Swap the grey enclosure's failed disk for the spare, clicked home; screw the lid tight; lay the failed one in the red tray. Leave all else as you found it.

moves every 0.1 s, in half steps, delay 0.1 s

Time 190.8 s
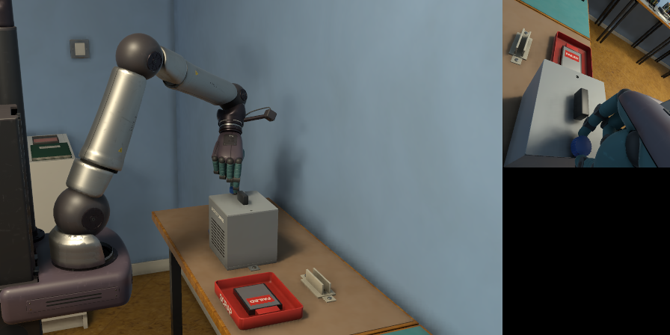C517 R494621609500600500498500400010t509529623i520563625m507545563r490543556l478542551e443536571

R499498498
hold
Rt502497500i498501500m500499504r500498503l500499503
Rt504497501i496502501m500498507r500497504
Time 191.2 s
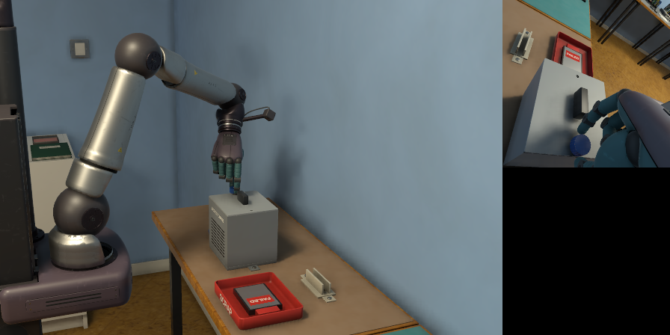C517 R493621609500600500498500400014t509526623i521567625m507545563r490543556l478542551e443536571

R499480498496488499500t504495501i495505500m500498508r500498507l501498506
R498446500486466497500t503496501m500500506r500500504l500499503
R485424519476438496500t502498500i497503499m500501504r500500503
R463420549464412497500m500501503r500500502l500500502
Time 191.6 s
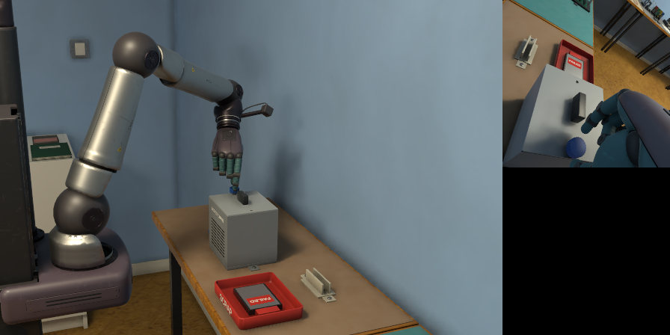C517 R493615609501600494513494401021t514522624i516572625m507543572r490541562l478540556e440535570

R436440585456398503500t501500500i499501500
R417466611451394508500r500500502
R417510611447394514500r500500502l500500502
R432560590446394519500e507526562
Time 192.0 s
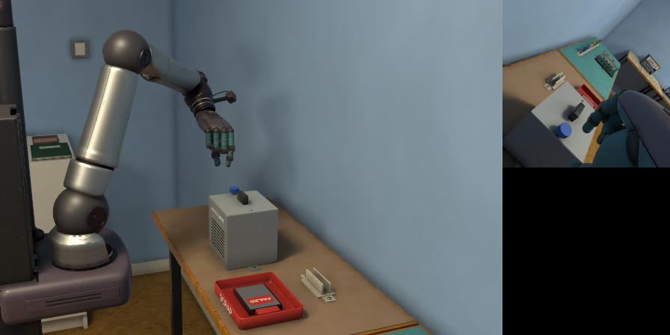C517 R484608622507596474560475424022t515521624i515573625m507544574r490541564l478540558e436535574

R454608559444396527500e519528556
R476640531444402535500l501499501e531532551
R488656514445408540500e537538550
R495660505444414544500e543544552
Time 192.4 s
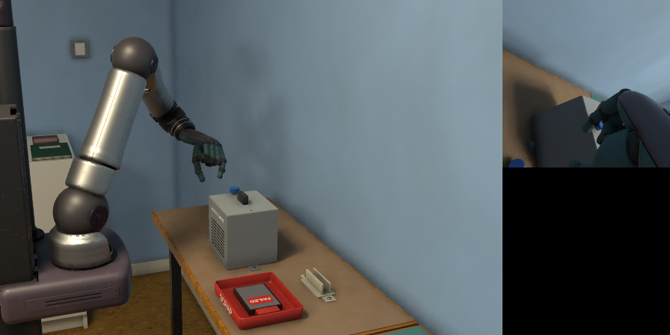C517 R477624631514585450594472479022t515521624i515573625m507544574r490541566l479539559e438540583

R496642501451426541500e544546548
R496616501460442535500
R496578499473462526500
R498542500
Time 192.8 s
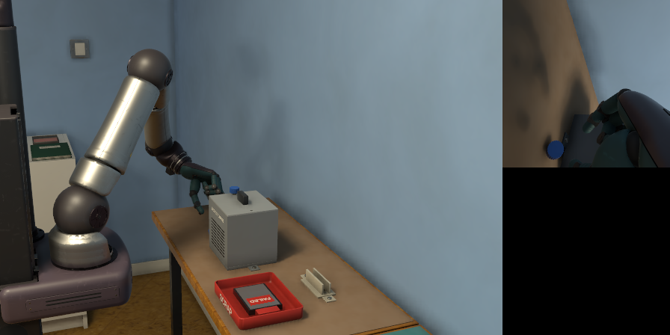C517 R477648631520572434597497526022t515521624i515573625m507544574r490541566l479539560e446548593

R499516498
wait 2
R499498498500500500500
hold
R499500496
R503510486
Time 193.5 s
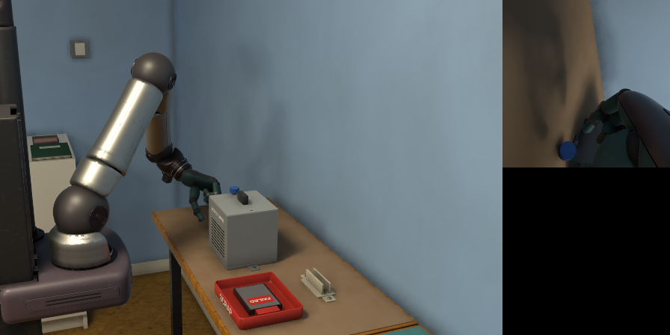C517 R476650631521571433596500529022t515521624i515573625m507544574r490541566l479539560e447549593

R506520477
R507524473
R506520477
R505516481
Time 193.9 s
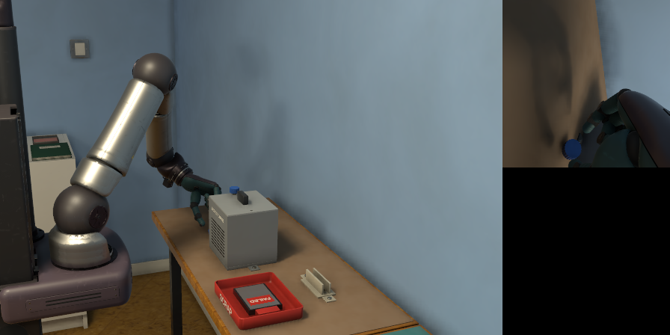C517 R478654628521571432596500529022t515521624i515573625m507544574r490541566l479539560e448549593

R504514483
R502514482
R502512484t501505500i500495500
R501508488i500490500
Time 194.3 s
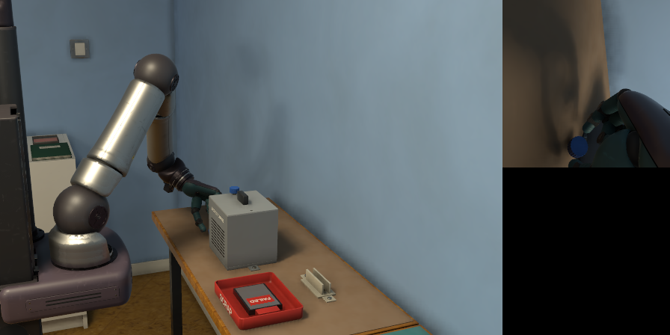C517 R478656626520571432596500529022t515521624i515573625m507544574r490541566l479539560e448549593

R501504494500498500500t500505500
Rt500504500i500495500
Rt500504500i500497500
Rt500502499i500497499
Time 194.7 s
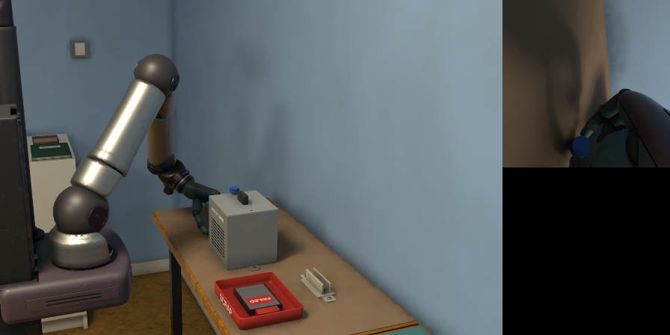C517 R479657625521571433595500530012t515527624i515564625m507544574r490541566l479539560e449550593

Rt501506498i501493498m500500498r500500499l500501498
Rt501510497i502489496m500500497r500500497l501500497
Rm500500497
R497488495501498494500t501510498m500500497r500500497l501500497
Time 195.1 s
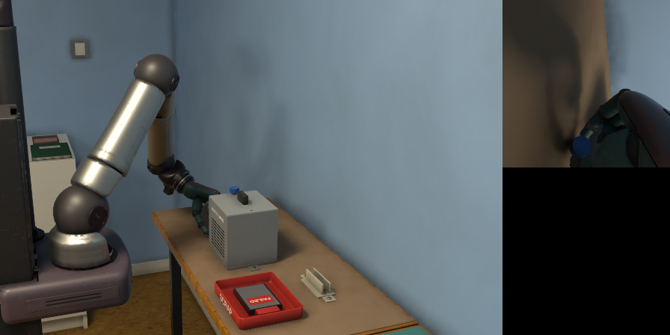C517 R479657625521571433595500530011t515527624i516562625m507544572r490541564l479539558e449550593

R495468495506494485500i501490498m500500497r500500497
R492446492511484466500m500500497l500500498
R489428487519472441500m500500497r500500497l500500498e443468490
R485406476520456435500e432454467
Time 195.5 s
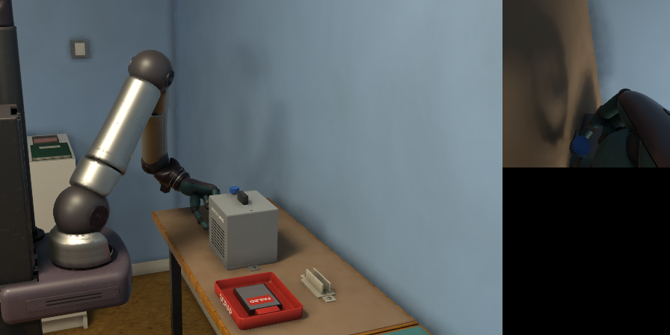C517 R478652625532570436593489534011t515528624i515562625m507544568r490540561l479539555e446547592

R486380464517444449500m500500497r500500497l500501498
R489364454503442478500e418408341
R492364449484450506500m500500497r499501498l500501498e409412294
R498376452467460525500e388434289
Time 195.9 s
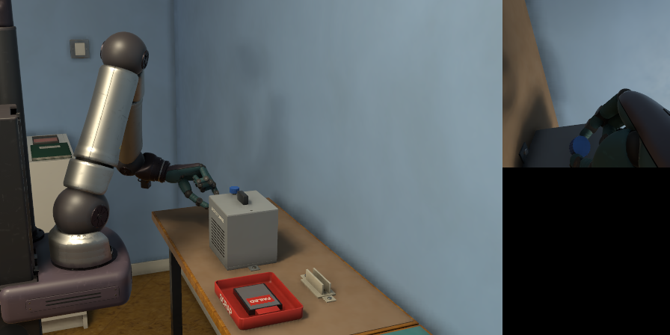C517 R478630619565563457572466560011t515528624i515562625m507544565r490540558l479540552e430533571

R505404462450472543500e391462335
R513432474439480555500m500501499r500501499l500501499
R521452483434486566500
R525462482439480571500
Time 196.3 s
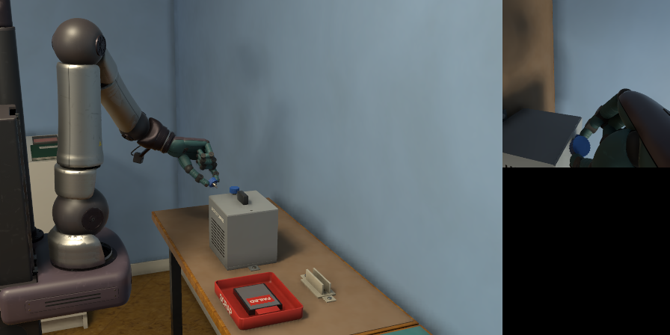C517 R479617613556564448568500573011t515528624i515562625m507544563r490541557l478541551e418528551

R527466474446470575500r500502499
R525468465454462577500
R527470457466452578500
R529476450479442577500
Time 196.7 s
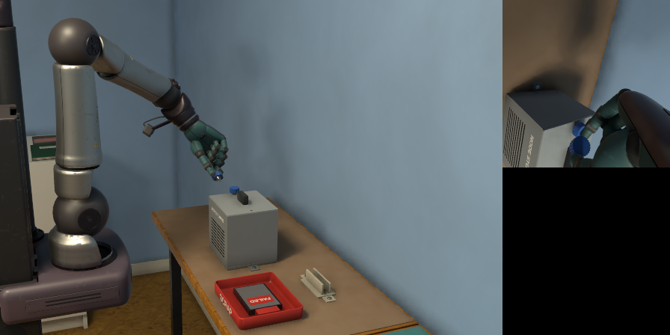C517 R483611608536566434541552575011t515528624i515562625m507545563r490543556l478541551e416528549

R532480446492434574500
R532482440508428568500
R530484437519422563500
R529486433534418552500
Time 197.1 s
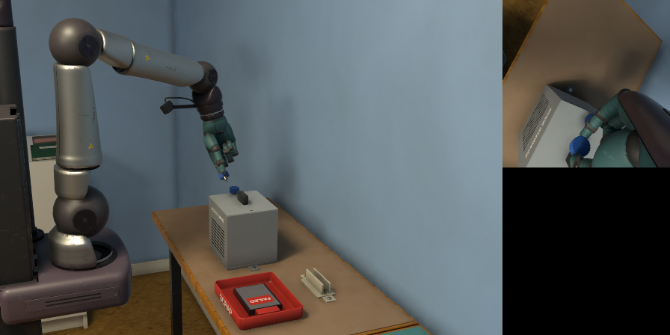C517 R487609600531577443494561579011t515528624i515562625m507545563r490543556l478541551e416528548

R528490429548416541500
R529494425560414533500
R534500422567412527500
R545508427561412530500
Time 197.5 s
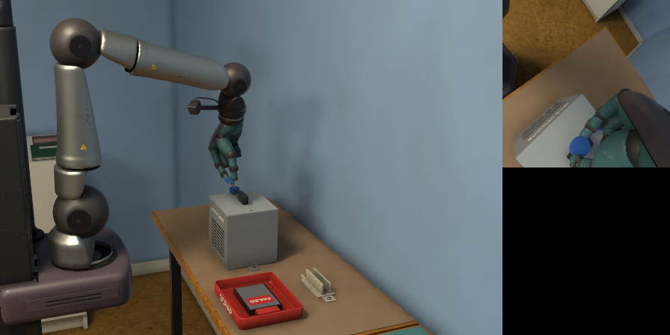C517 R492609588527595487439528574011t515528624i515562625m507545563r490543556l478541551e419528548

R560518441531418541500
R567526461496428549500
R561526480468444548500
R545522493456462536500
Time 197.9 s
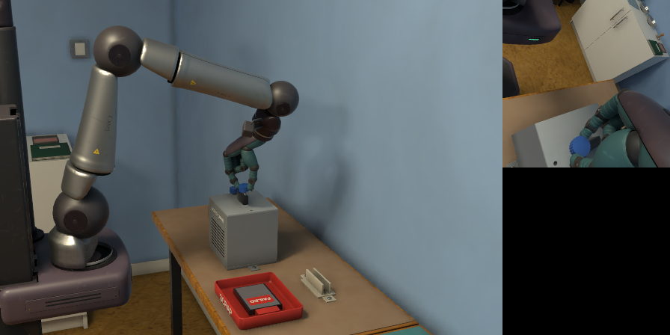C517 R500611582508600505412504548011t515528624i515562625m507545563r490543556l478541551e437531548

R523512500466480522500
hold
hold
hold
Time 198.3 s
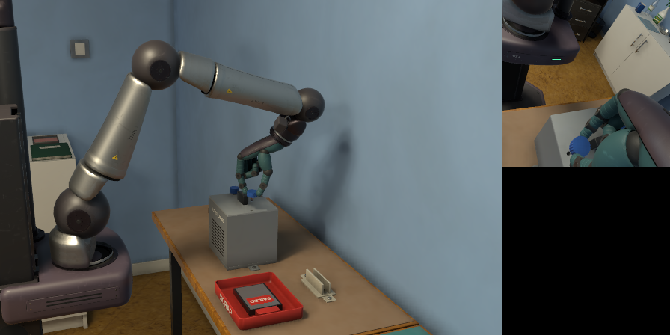C517 R504614581495599488407500536011t515528624i515562625m507545563r490543556l478541551e455538553

hold
R498510500499500498500
R496520501499500496500
R496522501
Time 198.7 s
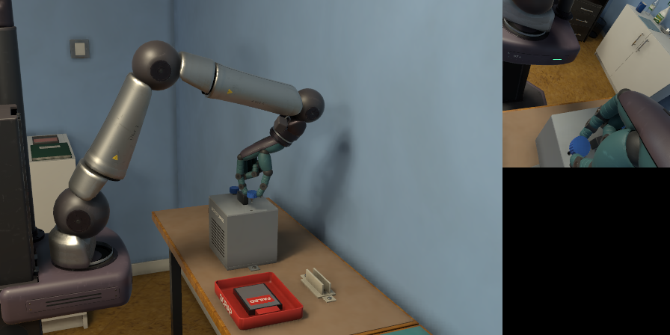C517 R504615581496599487407501536011t515528624i515562625m507545563r490543556l478541551e455538553

R496520501
R498516500
R498514500
R499508498
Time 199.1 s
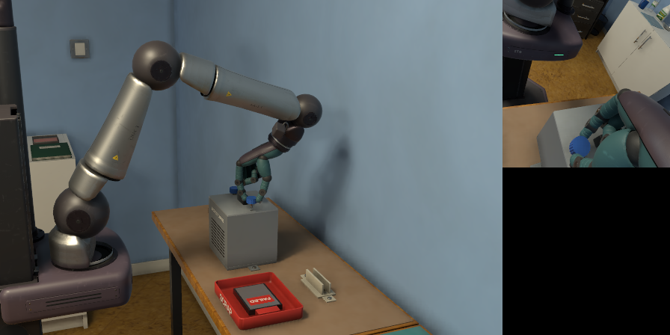C517 R504618581496599487407501536011t515528624i515562625m507545563r490543556l478541551e455538553

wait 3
R498500500
hold
R498502500
R498506500
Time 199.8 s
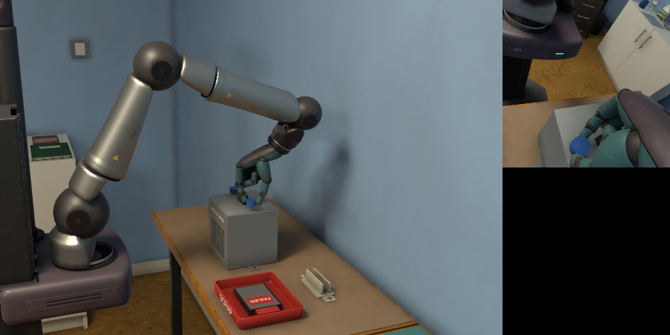C517 R504619581497599487407502536011t515528624i515562625m507545563r490543556l478541551e455539553

R498508500
R498510500
hold
hold
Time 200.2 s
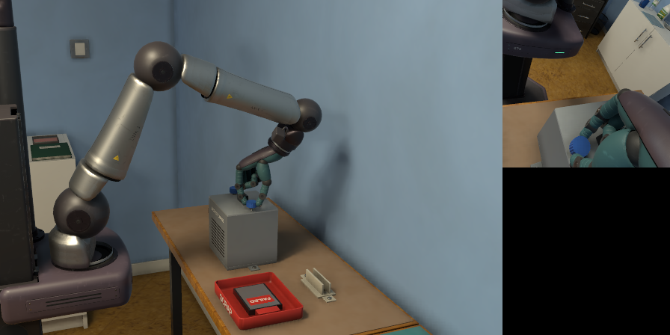C517 R504620581496599487407501536011t515528624i515563625m507545563r490543556l478541551e456539553

hold
R500500498500548500500t501511497i502489496
R502500499500598500500i502488496
R503500497500638500500
